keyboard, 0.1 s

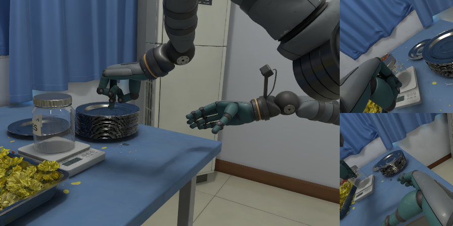R 98 218 744, -80 42 -43, -47 0 88, 96, tips 15 -12 123, 21 106 124, 4 107 125, -13 106 122, -28 105 102. L -134 169 699, -35 93 10, 89 37 -26, 0, tips 21 -44 80, 18 -46 124, 6 -44 74, -10 -40 66, -22 -38 60. Camera 316, 1 25 97, 100 -5 0

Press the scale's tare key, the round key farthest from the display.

L> a3 f7
